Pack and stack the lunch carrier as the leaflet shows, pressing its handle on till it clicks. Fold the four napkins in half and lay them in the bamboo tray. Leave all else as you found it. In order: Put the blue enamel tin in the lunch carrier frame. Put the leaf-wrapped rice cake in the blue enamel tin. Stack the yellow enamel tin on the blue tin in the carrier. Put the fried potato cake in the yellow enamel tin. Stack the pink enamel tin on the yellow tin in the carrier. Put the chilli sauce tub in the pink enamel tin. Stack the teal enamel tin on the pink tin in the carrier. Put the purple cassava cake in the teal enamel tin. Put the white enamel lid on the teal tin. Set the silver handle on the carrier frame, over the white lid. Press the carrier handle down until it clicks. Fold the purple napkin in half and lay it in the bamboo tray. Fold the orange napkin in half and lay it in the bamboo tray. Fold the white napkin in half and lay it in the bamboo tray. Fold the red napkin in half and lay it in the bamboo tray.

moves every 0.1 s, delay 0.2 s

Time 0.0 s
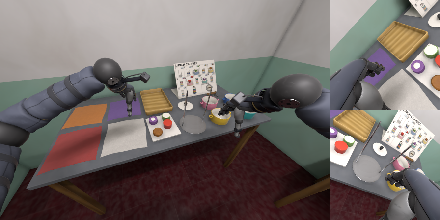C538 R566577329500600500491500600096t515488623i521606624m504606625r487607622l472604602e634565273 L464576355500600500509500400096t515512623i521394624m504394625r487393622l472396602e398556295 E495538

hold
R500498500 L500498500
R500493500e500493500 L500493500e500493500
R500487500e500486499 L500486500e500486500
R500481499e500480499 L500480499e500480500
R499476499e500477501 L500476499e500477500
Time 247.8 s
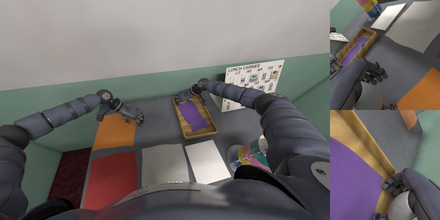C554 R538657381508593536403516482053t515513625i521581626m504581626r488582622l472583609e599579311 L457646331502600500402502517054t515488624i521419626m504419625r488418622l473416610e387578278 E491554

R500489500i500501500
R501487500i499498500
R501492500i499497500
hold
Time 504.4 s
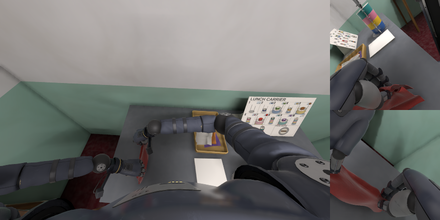C554 R470668307510599502401510504000t514538625i520553626m504550625r488547622l473549610e568605307 L469671267517599499402517504000t516460623i522445625m504451626r487453622l473451609e375584250 E491554

R505502499501500496500 L505506500500499495500
R505502499501500496500 L506505499500499495500
R505502499501499496500 L506504500500500495500
R505502499501499497500 L505504500500500495500
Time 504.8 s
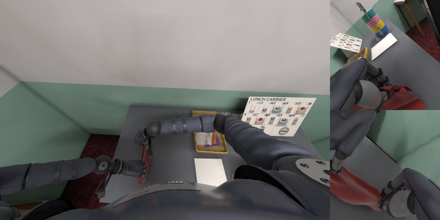C554 R473669306517598504402517504000t514538625i520553626m504550625r488547622l473549610e567605307 L473674267526597499404526503000t516460623i522445625m504451626r487453622l473451609e376588249 E491554

R505502499501500497500 L505504500500499495500
R505502499501500496500e498496504 L505504499500499495500
R505502498501499496500 L505503499500500495500
R505502499501499496500 L505504500500500495500
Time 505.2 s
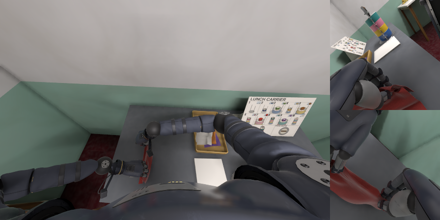C554 R475670306521598506402521504000t514538625i520553626m504550626r488547622l473549610e567604308 L475676267532595499405532503000t516460623i522445625m504451626r487453622l473451609e377591246 E491554

R505502499501499497500 L506504500500500495500
R505502499501499497500 L506504499500500495500
R506501499500500496500 L505503499500499495500
R505501499500500496500 L505504499500499495500
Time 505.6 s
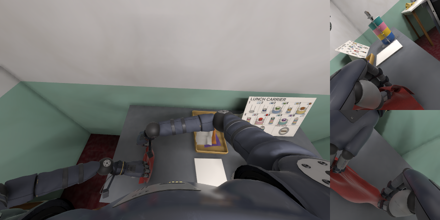C554 R477671306526596508403526503000t514539625i520553626m504550626r488547622l473549610e566603309 L477677266540592499408540503000t516460623i522445625m504451626r487453622l473451609e379596242 E491554

R505502499501499497500 L505504500500500495500
R504502500501499498500 L505503500500500496500
R503501500501500498500 L504502500500500497500
hold
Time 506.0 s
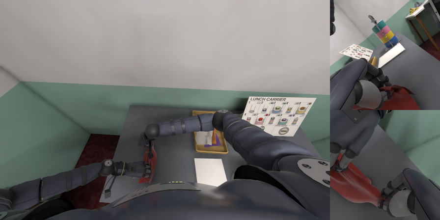C554 R480672305531595509405531502000t514539625i520553626m504550626r488547622l473549610e566603309 L480679266546589499411546502000t516460623i522445625m504451626r487453622l473451609e382600238 E491554

hold
L500500500
hold
hold
hold
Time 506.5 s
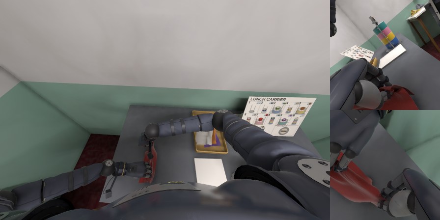C554 R480672305532594509405532502000t514539625i520553626m504550626r488547622l473549610e565603309 L481679266548588499412548502000t516460623i522445625m504451626r487453622l473451609e383602237 E491554

R501500500 L501500499499500499500
R501500500500500499500 L502500499499500498500
R502499499 L502501500500499497500
R502499499500499498500 L502501500500499496500
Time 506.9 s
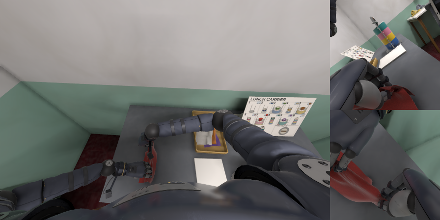C554 R481672305533594509406533502000t514539625i520553626m504550626r488547622l473549610e565603309 L481679266549587499413549502000t516460623i522445625m504451626r487453622l473451609e383602237 E491554

L502501499500500496500
R502499500500500498500 L503501499500500497500
R503499500500500498500 L503501500500499497500e503503500
R502499499500499498500 L503500500500500496500
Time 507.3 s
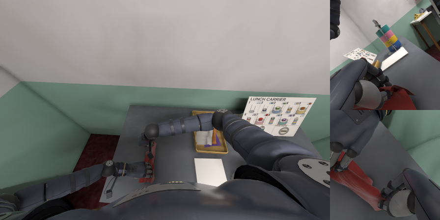C554 R482671305535593510406535502000t514539625i520553626m504550626r488547622l473549610e565602310 L482679266554584499416554501000t516460623i522445625m504451626r487453622l473451609e385604235 E491554

L502500500500500496500
R502500499500500498500 L502501500500499497500
L503503499500499497500
R502501499500499499500 L503505500500500497500
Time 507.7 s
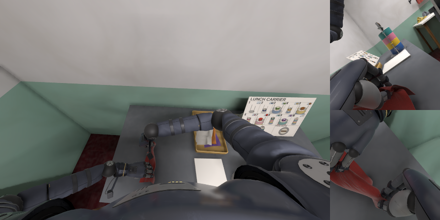C554 R482671305537592510407537501000t514539625i520553626m504550626r488547622l473549610e564602310 L483680266558581499419558501000t516460623i522445625m504451626r487453622l473451609e385605234 E491554

R502502499501499499500 L502506499
R502502499 L501507500500500500500
R500502499501500501500 L500506500500500502500
R500502499501500502500 L499504500500500503500
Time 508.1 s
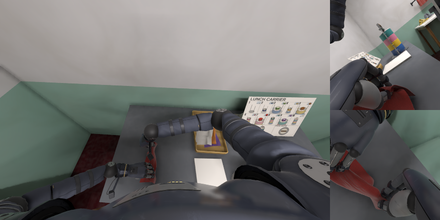C554 R483672305539592511408539501000t514539625i520553626m504550626r488547622l473549610e564602310 L484682266561580499420561501000t516460623i522445625m504451626r487453622l473451609e388608233 E491554

R500501499 L499502500500501504500
R500500499500500502500 L499501500500501504500
R499500500 L498501500500501503500
R499501500501501502500 L498501500500500503500
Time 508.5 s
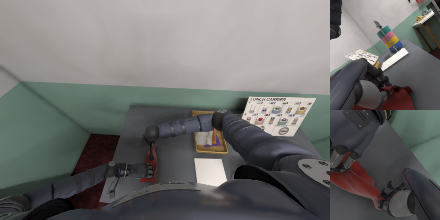C554 R483673304537592512407537501000t514539625i520553626m504550626r488547622l473549610e565602310 L484683266557582499418557501000t516460623i522445625m504451626r487453622l473451609e388608234 E491554

R499501500501501502500 L498501500501500504500
L498501500500501504500
R500500500500500502500 L499501500500501504500
R500500500500501502500 L499501500500501503500
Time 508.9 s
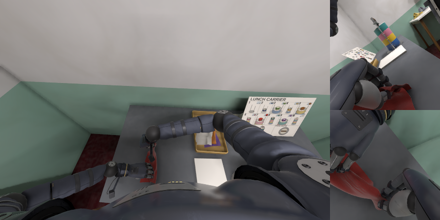C554 R483673304534593512406534502000t514539625i520553626m504550626r488547622l473549610e566603309 L483684266552585499415552502000t516460623i522445625m504451626r487453622l473451609e387607236 E491554

R500500500501501502500 L498501501500500503500
R499500500 L498500500500500504500
R499501499500500502500 L499500500500501504500
L499501500500501503500
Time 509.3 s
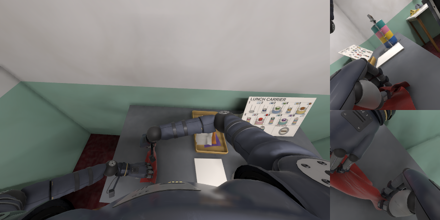C554 R482673304532594513405532503000t514539625i520553626m504550626r488547622l473549610e567604308 L482685266548588499412548503000t516460623i522445625m504451626r487453622l473451609e386605238 E491554

R500500500501501502500 L498501501501501503500
R500500500 L498501500500500504500
R500501500500500502500 L498501500500500504500
R499501500500500502500 L499501500500501504500
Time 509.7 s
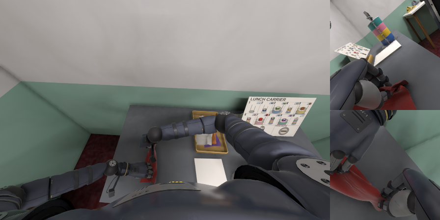C554 R482673304530595513404529504000t514539625i520553626m504550626r488547622l473549610e568604307 L481685266542591498409542504000t516460623i522445625m504451626r487453622l473451609e385603241 E491554

L498501500500501504500
R500500500500501502500 L499501500500501503500
R500500500501501502500 L498501500500501503500e498495510
L499500500500500503500
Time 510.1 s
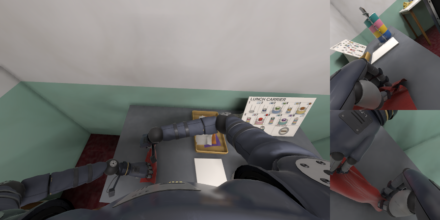C554 R482674304528595513404527505000t514539625i520553626m504550626r488547622l473549610e569605307 L480686266538593498407538505000t516460623i522445625m504451626r487453622l473451609e384602243 E491554

R499500499500500501500 L499500500500500503500
L499501500500501503500
R500500500500500501500
hold
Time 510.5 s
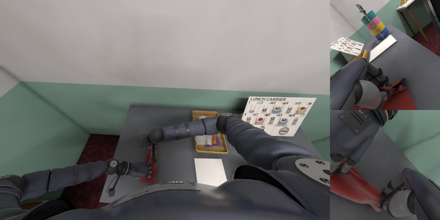C554 R481674304526596513403525506000t514539625i520553626m504550626r488547622l473549610e570605307 L479686266534594498406534505000t516460623i522445625m504451626r487453622l473451609e383600247 E491554

hold
hold
hold
hold
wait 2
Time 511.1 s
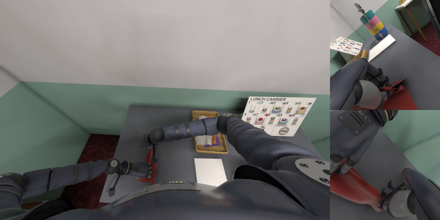C554 R481674304525596513403524506000t514539625i520553626m504550626r488547622l473549610e571605306 L479686266533594498406533506000t516460623i522445625m504451626r487453622l473451609e384600248 E491554

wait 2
L500500500500500501500
L500500500500500503500
R500500500500500501500 L500500500501500504500
R500501500501500502500 L500500500500500504500
L501501500500500504500
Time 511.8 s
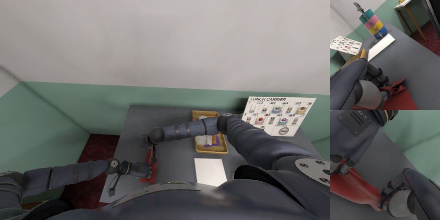C554 R481674304525596513403524506000t514539625i520553626m504550626r488547622l473549610e571605306 L479686266530595498405530506000t516460623i522445625m504451626r487453622l473451609e384598252 E491554

R500500499500500502500 L501500500500500504500
R500500500500500502500 L501500499500500504500
R500500500500500502500 L500500500500500504500
L499501500500500505500e507488527
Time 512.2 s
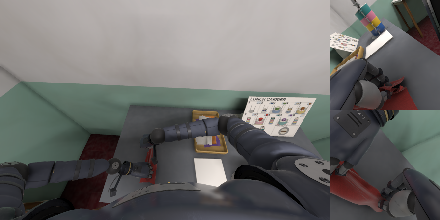C554 R481674304522596514403522506000t514539625i520553626m504550626r488547622l473549610e572606306 L479686266525597498403525506000t516460623i522445625m504451626r487453622l473451609e384596257 E491554

R500500500501500502500 L500500500500500504500e507491522
R499500500501500502500 L503499499500500503500e501502500
R500500499500500502500 L501500499500500504500e495511480
R500500499500500502500 L498501499501500505500e495511478
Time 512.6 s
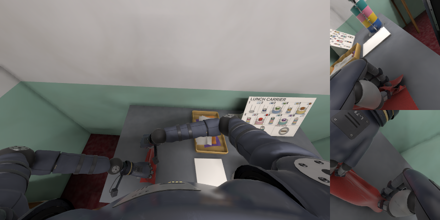C554 R481674304520597515402519506000t514539625i520553626m504550626r488547622l473549610e573606305 L479687266519598499402519506000t516460623i522445625m504451626r487453622l473451609e387592267 E491554

L498501500501500504500
R500500500501500502500 L500500501500500504500
R500501501 L500500501500500504500
R500501500500500502500 L500501500500500504500
